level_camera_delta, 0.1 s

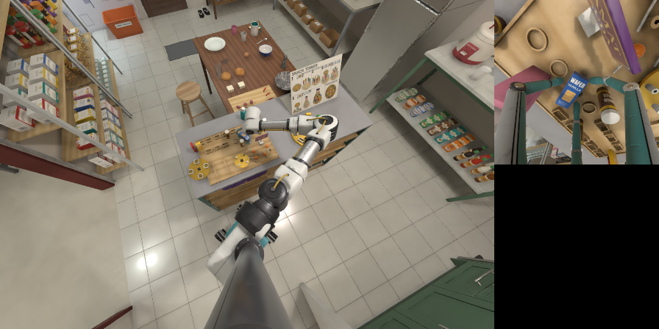R -17 1014 609, -15 98 12, -63 0 -78, 62, tips 0 -37 199, 32 19 200, -32 19 200. Base. Head -50 68. Camera 1041, 0 93 37, 100 0 0

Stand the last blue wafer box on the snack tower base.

R500500500500500500477t500512500i489494500m511494500 B500500500 E500500
